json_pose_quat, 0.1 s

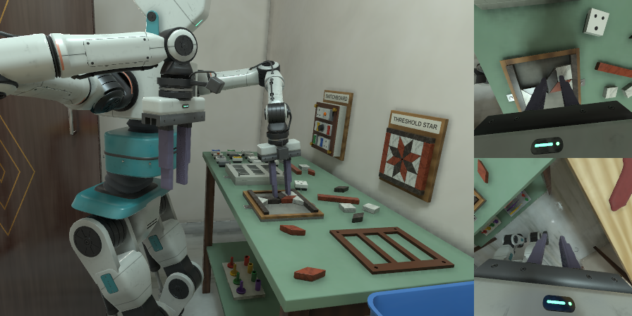R 300 -330 181, 0 0 -100, -25 -97 0, 33. L 458 108 35, 14 8 -99, 85 50 16, 33. Base. Camera 593 -890 392, -27 93 -25, 95 30 6
{"right": {"position": [0.300, -0.330, 0.181], "rotation": [0.002, 0.992, -0.125, 0.000], "gripper": 0.033}, "left": {"position": [0.458, 0.108, 0.035], "rotation": [0.041, 0.494, 0.865, 0.069], "gripper": 0.033}, "base": [0.000, 0.000, 0.000]}

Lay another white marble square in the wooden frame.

{"left": {"position": [0.458, 0.108, 0.043], "rotation": [0.041, 0.492, 0.867, 0.069]}}
